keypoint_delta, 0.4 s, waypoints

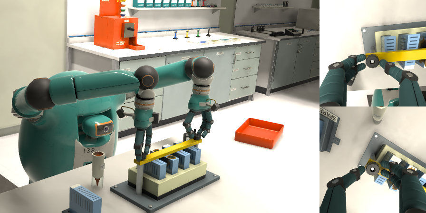R -19 522 1198, 0 100 0, 19 0 98, 35, tips 0 -26 145, 12 26 146, -12 26 146. L 168 522 1397, 0 100 -1, -78 0 -62, 31, tips 0 24 144, 12 -24 146, -12 -24 146. Base. Camera 676, 2 30 95, 100 -7 0

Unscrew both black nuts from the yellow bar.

R500506500499501495501501505t500497501i500502500m500502500 L501507500493499494508499506t500506501i500496501m500496501 B500500500
